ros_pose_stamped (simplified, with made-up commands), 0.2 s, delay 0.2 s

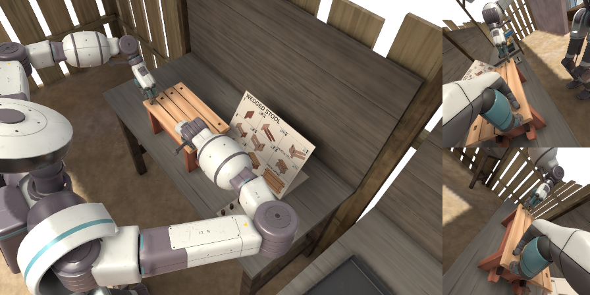R 558 134 222, 24 2 -97, 9 99 5, 7, tips 22 40 153, 23 79 154, 9 55 92. L 559 475 221, 1 -3 -100, -11 99 -3, 6, tips 22 -39 153, 24 -76 153, 9 -54 92. Base. Camera 123 -634 1323, 37 48 -79, 79 -62 0
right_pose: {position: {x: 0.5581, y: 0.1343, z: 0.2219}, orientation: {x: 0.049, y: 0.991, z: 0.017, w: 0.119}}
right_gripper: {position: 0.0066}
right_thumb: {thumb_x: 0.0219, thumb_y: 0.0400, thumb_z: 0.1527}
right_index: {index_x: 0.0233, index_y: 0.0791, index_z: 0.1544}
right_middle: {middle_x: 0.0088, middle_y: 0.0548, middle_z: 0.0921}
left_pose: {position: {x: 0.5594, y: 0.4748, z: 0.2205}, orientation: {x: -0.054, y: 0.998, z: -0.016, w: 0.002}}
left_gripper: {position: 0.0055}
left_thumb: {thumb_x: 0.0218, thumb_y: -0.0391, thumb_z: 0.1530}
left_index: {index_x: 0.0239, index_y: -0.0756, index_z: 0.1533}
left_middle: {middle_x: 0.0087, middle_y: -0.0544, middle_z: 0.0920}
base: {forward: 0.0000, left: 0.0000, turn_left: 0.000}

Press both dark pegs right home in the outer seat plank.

right_pose: {position: {x: 0.5556, y: 0.1141, z: 0.2368}, orientation: {x: 0.047, y: 0.992, z: -0.005, w: 0.115}}
right_gripper: {position: 0.0095}
right_thumb: {thumb_x: 0.0206, thumb_y: 0.0373, thumb_z: 0.1534}
right_index: {index_x: 0.0232, index_y: 0.0793, index_z: 0.1555}
right_middle: {middle_x: 0.0088, middle_y: 0.0538, middle_z: 0.0928}
left_pose: {position: {x: 0.5617, y: 0.4511, z: 0.2480}, orientation: {x: -0.052, y: 0.999, z: -0.003, w: 0.001}}
left_gripper: {position: 0.0093}
left_thumb: {thumb_x: 0.0208, thumb_y: -0.0371, thumb_z: 0.1530}
left_index: {index_x: 0.0229, index_y: -0.0796, index_z: 0.1552}
left_middle: {middle_x: 0.0088, middle_y: -0.0544, middle_z: 0.0930}
base: {forward: 0.0001, left: 0.0001, turn_left: 0.000}
